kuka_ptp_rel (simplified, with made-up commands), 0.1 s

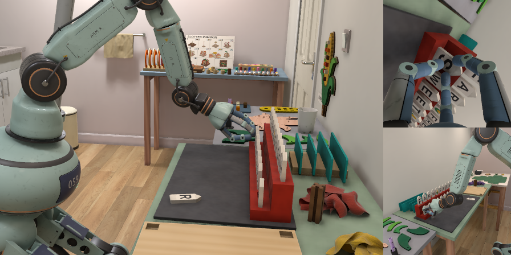R joints -31 35 117 41 -49 -18, 554 228 807, 88 0 -48, 48 -3 88, 22, tips 0 -15 144, 19 7 146, -20 8 146. Torso joints 155. Base. Camera 527 -1133 1204, -12 95 -27, 99 13 2

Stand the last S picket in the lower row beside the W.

PTP_REL {A1 -0.02, A2 -0.05, A3 0.14, A4 -0.03, A5 -0.07, A6 0.07}
GRIP(7.0)
SET_thumb({thumb_x 0.0, thumb_y -1.9, thumb_z 1.1})
SET_index({index_x 1.9, index_y 1.3, index_z 0.7})
SET_middle({middle_x -1.1, middle_y 0.5, middle_z 0.8})
